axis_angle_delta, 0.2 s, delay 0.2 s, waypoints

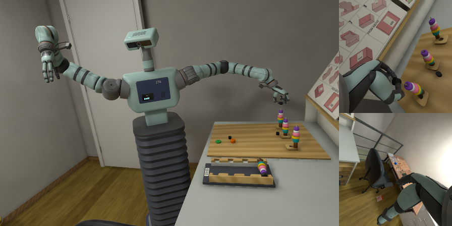R 337 -421 514, 0 0 -100, 100 0 0, 81, tips 13 -10 103, 18 89 104, 3 90 105. L 197 734 168, 0 0 -100, -78 -63 0, 6, tips 15 -25 90, 15 -51 91, 5 -37 53. Base. Camera 1279 -111 565, -95 15 -29, 19 97 -13

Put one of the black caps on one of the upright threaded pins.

right position: 0.1 0.1 0.0; rotation: -0.18 0.96 0.23 0.3
left position: 0.1 -0.1 -0.2; rotation: -0.31 -0.26 -0.91 0.8; gripper: 0.0; thumb: 0.0 -0.4 -0.2; index: 0.1 0.6 -0.3; middle: 0.0 0.0 0.0
base: 0.0 0.0 0.0
